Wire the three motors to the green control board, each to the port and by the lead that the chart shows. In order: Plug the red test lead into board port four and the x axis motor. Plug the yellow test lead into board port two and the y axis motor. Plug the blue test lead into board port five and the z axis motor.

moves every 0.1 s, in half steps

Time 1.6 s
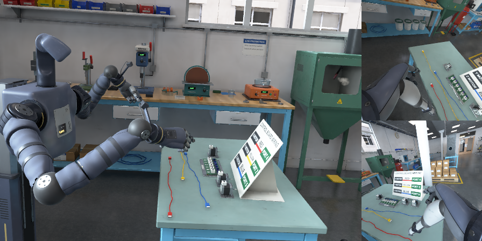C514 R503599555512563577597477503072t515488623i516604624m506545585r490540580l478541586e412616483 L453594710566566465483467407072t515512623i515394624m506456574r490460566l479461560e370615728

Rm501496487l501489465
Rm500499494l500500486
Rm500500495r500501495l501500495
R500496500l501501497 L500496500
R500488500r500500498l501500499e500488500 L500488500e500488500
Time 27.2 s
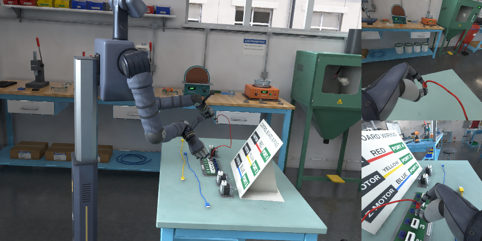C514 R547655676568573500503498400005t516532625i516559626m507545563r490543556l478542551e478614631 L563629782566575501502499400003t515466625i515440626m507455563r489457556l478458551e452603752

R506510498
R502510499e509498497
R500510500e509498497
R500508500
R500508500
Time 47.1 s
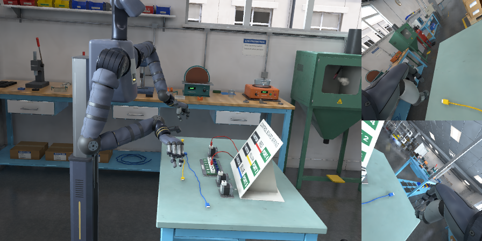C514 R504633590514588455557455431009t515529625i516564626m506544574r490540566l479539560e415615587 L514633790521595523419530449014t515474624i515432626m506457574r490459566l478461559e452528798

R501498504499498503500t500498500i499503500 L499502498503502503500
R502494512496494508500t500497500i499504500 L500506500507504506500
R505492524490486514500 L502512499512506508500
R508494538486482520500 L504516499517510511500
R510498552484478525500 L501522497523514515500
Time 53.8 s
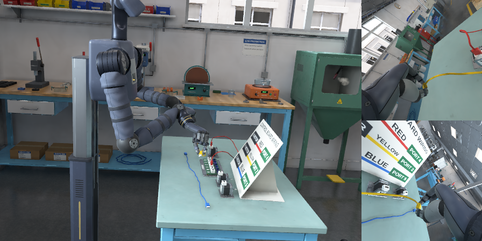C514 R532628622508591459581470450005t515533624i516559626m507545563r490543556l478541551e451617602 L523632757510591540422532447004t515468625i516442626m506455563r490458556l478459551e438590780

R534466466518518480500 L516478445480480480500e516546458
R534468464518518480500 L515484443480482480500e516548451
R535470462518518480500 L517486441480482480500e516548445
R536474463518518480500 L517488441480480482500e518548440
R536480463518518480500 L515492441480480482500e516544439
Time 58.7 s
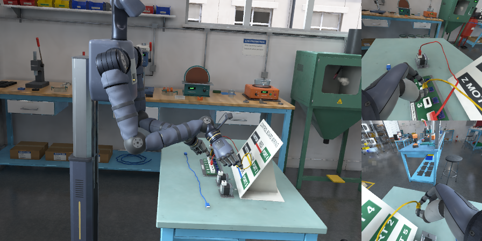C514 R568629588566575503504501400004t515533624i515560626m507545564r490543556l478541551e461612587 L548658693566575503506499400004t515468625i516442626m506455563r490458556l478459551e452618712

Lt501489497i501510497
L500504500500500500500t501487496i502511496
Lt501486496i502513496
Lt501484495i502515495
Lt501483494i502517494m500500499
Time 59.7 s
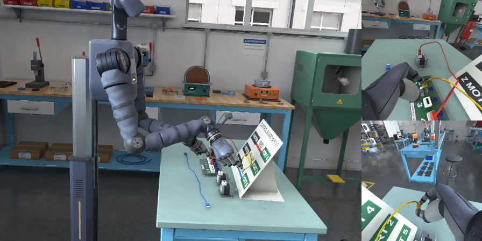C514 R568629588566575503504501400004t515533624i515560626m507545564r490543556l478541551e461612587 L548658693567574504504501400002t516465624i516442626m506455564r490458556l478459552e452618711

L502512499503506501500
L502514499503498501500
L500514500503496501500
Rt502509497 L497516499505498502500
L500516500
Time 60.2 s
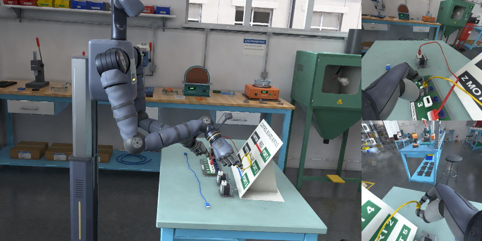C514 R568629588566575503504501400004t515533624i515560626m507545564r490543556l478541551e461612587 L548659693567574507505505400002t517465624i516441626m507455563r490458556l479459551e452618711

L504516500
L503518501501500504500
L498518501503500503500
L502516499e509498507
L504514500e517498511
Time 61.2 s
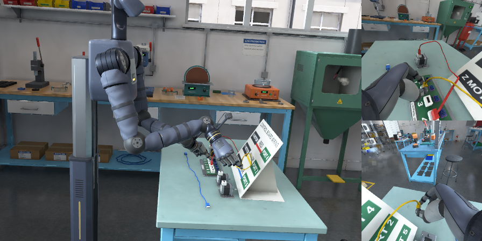C514 R568629588566575503504501400004t516533624i515560626m507545564r490543556l478541551e461612587 L548660693567574506504504400002t516465624i516441626m507455563r490457556l478459551e455617713

L501502504492500501500
L499502503494500500500
hold
L501504502
hold
hold
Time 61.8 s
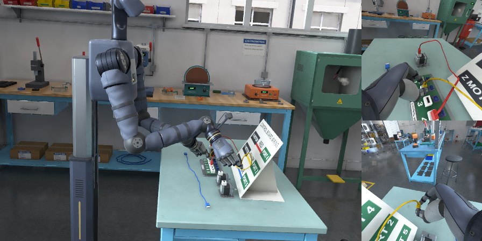C514 R568629588566575503504501400004t516533624i515560626m507545564r490543556l478541551e461612587 L548660693567574503504501400002t515465624i516441626m507455563r490457556l478459551e454617714

hold
Rt500508498i501490497
L501500502
L501496502
L501496502t503465482i508539477r500500499
Lt503472488i507532484m500499499l500499499
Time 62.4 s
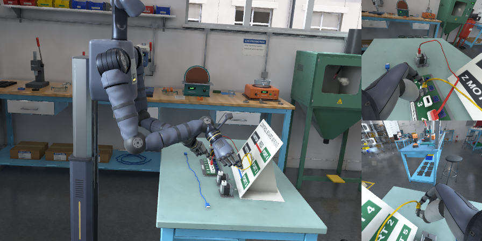C514 R569630588566575503504501400004t515533624i515559626m507545564r490543556l478541551e461612587 L548660693567575503504501400002t514465624i516441626m507455563r490457556l478459551e454617714

L498496501t503474489i506530485l500499500
Lt504470487i507533483
Lt503475490i505527487
L500498500t501491497i502510497
Lt500501500i500499500
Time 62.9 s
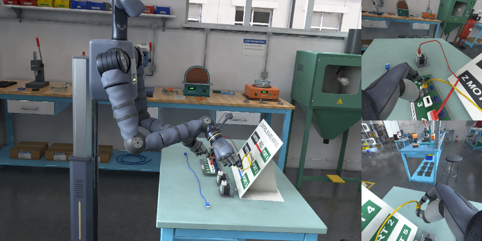C514 R569629588566575503504501400004t515533624i515559626m507545564r490543556l478541551e461612587 L548660693567574503504501400003t514467624i516442626m507454562r490457555l478458550e454617714

R499500503 Lt500502500i499498500
R501502508 Lt500502500i499497500
R500502513 L496496500t500503500i499496500
R499502520e506498498 L491492499t501503500i500496499m500499503r500502504l500501501
R498504529e510494492 L484484502501500502500t501501500i500498499m500501505r500501503l500502503
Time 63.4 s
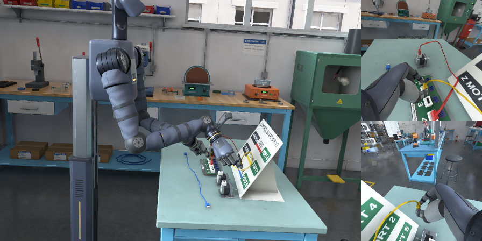C514 R568630591566575503504501400004t515533624i515559626m507545564r490543556l478541551e462611587 L547658693567574503504501400010t514471624i515437626m507454562r490458556l478458551e453618715

R498506535e511496502 L476474505m500502506r500502507l501502506
R498508546e514496510 L470464511504504505500m500502508r500501504l501501503
R497508555e517494506 L467456521508508510500m500500504l501502503
R497508556e522490502 L469456531512512515500m500499503r500500502l501502503
R495510555e520494508 L473458536515516518500m500500502
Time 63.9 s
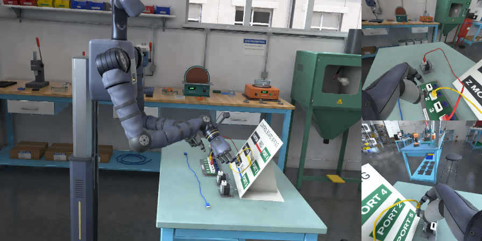C514 R568632604566575503504501400004t515533624i515559626m507545564r490543556l478541551e466610588 L539648698561579504498506400010t515471624i515436625m507456571r490460563l479461557e448618721

R492512554e510500522 L474462539518518521500r500500502
R488512555502500499500e503504531 L476466539519518523500r500500502l500499501
R484514555 L474470539519518523500m499500502
R478516551 L475472541521518522500l500499501e481498528
R475516548 L475474541521518522500r500500501e464500511
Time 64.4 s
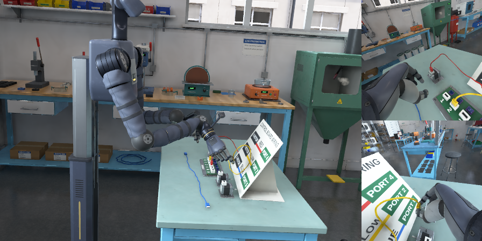C514 R564636619566575504504502400004t515533624i515559626m507545564r490543556l478541551e467611596 L531639709545589509477521405010t515471624i515436625m506456574r490459565l479461559e445617733

R474516544 L472476540519518523500e459500504
R470518541 L474478539519518523500e463500509
R467518538 L476480539521520522500e469498514
R466518530 L476484539521520522500e471498513
R464518524 L477488536519518523500e472498510
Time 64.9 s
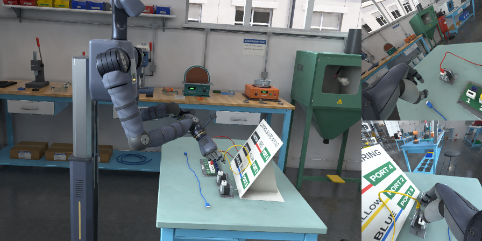C514 R556641629566575504504502400004t515533624i515559626m507545564r490543556l478541551e462613601 L524634720527594520455531416010t515471624i515436625m506456574r490460566l479461559e435617735

R466516517 L478492532518518521500e476496511
R473512512 L481494528518518521500e484494519
R477512508 L485498523518516521500e485496512
R482510504 L488502519515514518500e484498502
R487506500 L492502512510510511500e487498500
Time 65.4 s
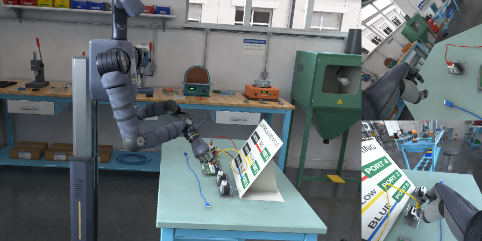C514 R548644633566575504504502400004t515533624i515559626m507545564r490543556l478541551e457615602 L518633728513594532436532430010t515471624i515436625m506456574r490460566l479461559e430616738

R491504499 L496500506507506506500
L497500503
L499500503501502502500
hold
hold
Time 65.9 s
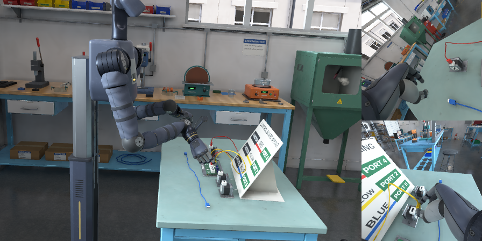C514 R547645633566575504504502400004t515533624i515559626m507545564r490543556l478541551e457615602 L517633729510593535433532433010t515471624i515436625m506456574r490460566l479461559e429615739

hold
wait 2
R511502502495504504500
R523504504489508506500
R527506503
R526508501
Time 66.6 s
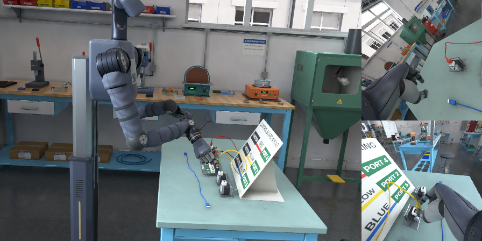C514 R551646633564577498500497400004t515533624i515559626m507545564r490543556l478541551e461614606 L517633729511593535433532433010t515471624i515436625m506456574r490460566l479461559e429615739

R521510499
R514510497501500502500
R508510497
R502510499
R499510503
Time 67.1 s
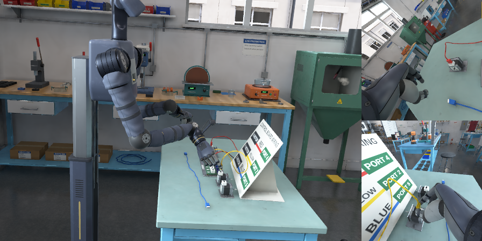C514 R554648633564577498500497400004t515533624i515559626m507545564r490543556l478541551e463613607 L517633729511593535433532433010t515471624i515436625m506456574r490460566l479461559e429615739

R498510501
R500510500
R499508498
R500506500
Rt501510497i502489496m500500499
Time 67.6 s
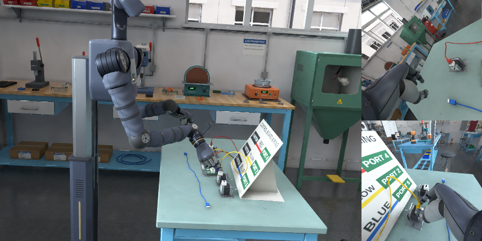C514 R554650633564577498500497400004t515533624i515559626m507545564r490543556l478541551e463613608 L517633729511593535433532433010t515471624i515436625m506456574r490460566l479461559e429615739

R502504499t501512497i502487496
Rt501514496i502486495
Rt501516495i503484494
Rt501517494i503482493
Rt501518494
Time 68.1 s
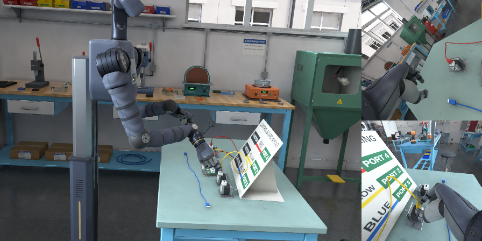C514 R554650633564577498500497400004t516533624i516559626m507545563r490543556l478541551e463613608 L517633729511593535433532433010t515471624i515436625m506456574r490460566l479461559e429615739

Rt501517494
R500504500498498501500t502527489i505472487m500500501
R500506500497494503500t504539480i508462478
R500506500497496503500t505539479i509461476
R500508500496504501500t505539479m500500499
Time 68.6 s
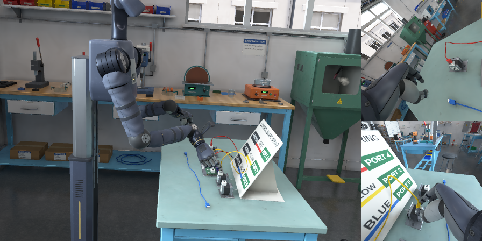C514 R554651633563578498503496400002t516535624i516559626m507545564r490543556l478541551e463613607 L517633729511593535433532433010t515471624i515436625m506456574r490460566l479461559e429615739

R503510501496506501500
R504512500496500501500t504538480i509460476
R502514499
R497516499496498501500
R498516501
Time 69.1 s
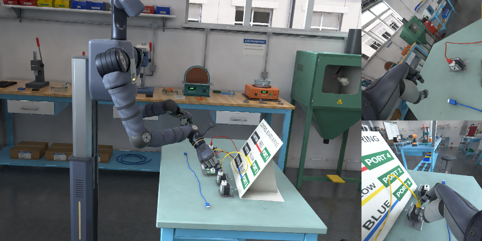C514 R554651633564577495501492400002t516535624i516559626m507545563r490543556l478541551e464613609 L517633729511593535433532433010t515471624i515436625m506456574r490460566l479461559e429615739

R504516500497500503500
R504518500
R500518500499500503500
R499520498499500503500e505498496
R504520499497500503500e512496493
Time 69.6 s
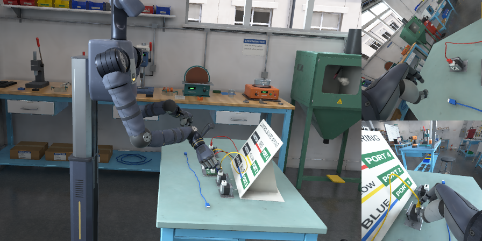C514 R554653633563577493501490400002t516536624i516559626m507545563r490543556l478541551e464612609 L517633729511593535433532433010t515471624i515436625m506456574r490460566l479461559e429615739

Re513496495
R502516499
R501514497501500502500e506496493
R501510497505500502500e502498489
R500506496507500502500t502536481i509458475 L504502499
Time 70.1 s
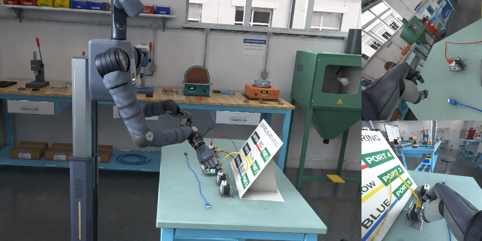C514 R554653633563577494501491400001t517536623i516560626m507545563r490543556l478541551e467611607 L517633729511593534433532433010t515471624i515436625m506456574r490460566l479461559e429615739

R500502496507500502500
R500502496507500502500
hold
hold
R500508500494500502500
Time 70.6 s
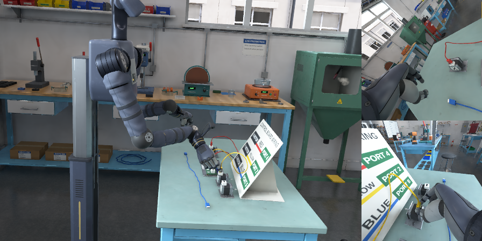C514 R555652633563578497502495400002t516536624i516560626m507545563r490543556l478541551e466612606 L517633729511593535433532433010t515471624i515436625m506456574r490460566l479461559e429615739

R501510502490500502500
R500514500490500502500
R498516501
R500516500497500503500
R502518499497500503500
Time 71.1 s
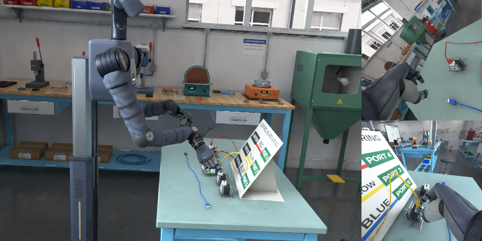C514 R554653633563577492501489401001t516536623i516560626m507545563r490543556l478541551e467611608 L517633729511593535433532433010t515471624i515436625m506456574r490460566l479461559e429615739

hold
R499516498
R501510497505500502500
R500504496510498503500
R500504496
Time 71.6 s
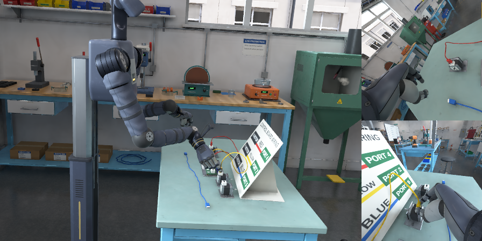C514 R554652633563578494502491400001t516536623i516560626m507545563r490543556l478541551e466612607 L517633729511593535433532433010t515471624i515436625m506456574r490460566l479461559e429615739

hold
hold
R502508499495502504500i509458474
R504510500492502507500
R503514501491500505500
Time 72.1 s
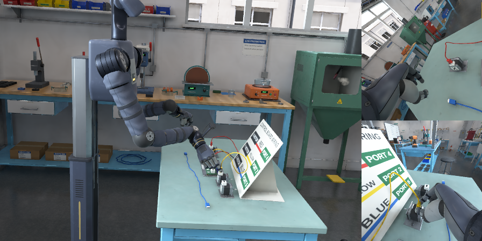C514 R555652633561579492501489401001t516536623i516560626m507545563r490543556l478541551e467611608 L517633729511593535433532433010t515471624i515436625m506456574r490460566l479461559e429615739

R498516501492500503500
R500518500t502535482e509496501
R503518501497500503500e512494498
hold
R501516497t501533483
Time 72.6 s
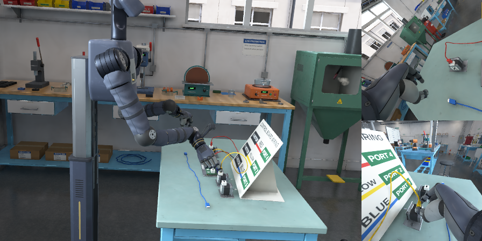C514 R555653634561578489501485401000t517538623i516561626m507545563r490543556l478541551e469610608 L517633729511593535433532433010t515471624i515436625m506456574r490460566l479461559e429615739

R500510496505500502500
R502506495510500503500
R500504496i509456473
R501506497503500501500
R501506497
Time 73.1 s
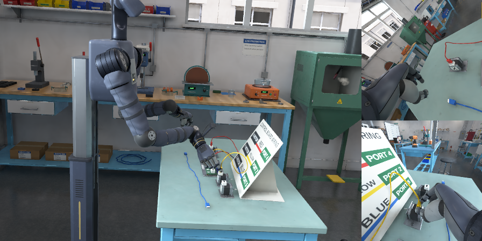C514 R555652634561579493502489401001t516537623i516561626m507545563r490543556l478541551e468611607 L517633729511593535433532433010t515471624i515436625m506456574r490460566l479461559e429615739

hold
hold
R501500497
R499496498
R499496498
Rt501531485i508459476r500501499l500501499
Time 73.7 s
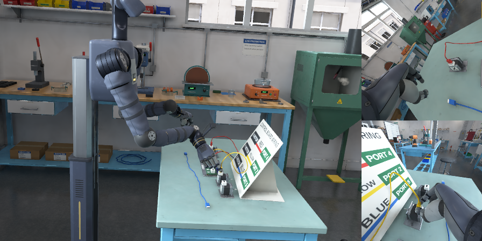C514 R555652633560580493502490401001t515537623i516561626m507545563r490543556l478541551e468611607 L517633729510593535433532433010t515471624i515436625m506456574r490460566l479461559e430615739

Rt502534482i509456473
hold
Rt501527488i506465482 Lt501503500i500497500
Rt500509497i502487496 L499502498503500501500
R500498500t500499500i500501500 L499502498503502503500t500502500
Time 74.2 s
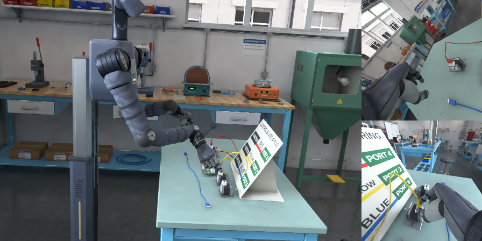C514 R555652633560579493502490401002t515535624i516560626m507545563r490544555l478542551e468611607 L517633729510593535433532434013t515473624i516434625m506456574r490460566l479461559e430615739

Rt500499500i499503500 L499502498503502503500
R498500501t500498500i499504500 L500504500503504503500
R494496502t500497500i499504500 L500508500505506507500
R490490502t501492500i500505499m500498503r500500503l500500503 L501510497508508510500
R485480499499498503500t501494500i500503499m500499504r500499505l500498503 L501510497508508510500
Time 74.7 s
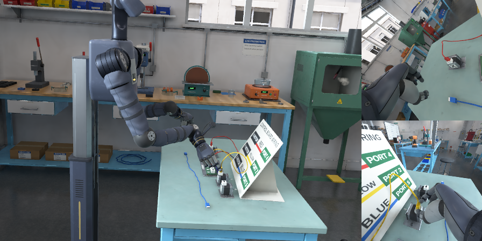C514 R554651634560579493502489401010t515530624i515566626m507545563r490544556l478542551e468611606 L517635729507592539428531438014t515473624i516433625m506456574r490460566l479461559e431615740

R480472499497496503500t500496500m500499508r500497507l501497506 L501510497508508510500
R480464492492490507500m500499507r500499504l500499503 L500512496510510511500
R482458485484484514500m499500505r500497504l501498503 L500516496511510513500
R487460477478478521500i500499500r500499503l501499503e515490458 L500518496511510513500
R495464468473474525500m500500502r500499503e522486449 L500520496511512513500
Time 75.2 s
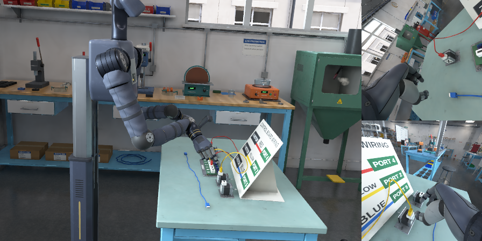C514 R548641631553585490515479403014t515527624i515568625m506543572r490540564l479539557e468611599 L517638728500588547419528448014t515473624i516433625m506456574r490460566l479461559e433615741

R496470461470472528500m500500502 L500520496511512513500
R493474458471470530500r500500501l500500501 L501522497509512514500
R492480454471470530500m500501501 L501522497509512514500
R493486452470470528500 L500522496511510513500
R492494450470470528500 L500522496511510513500
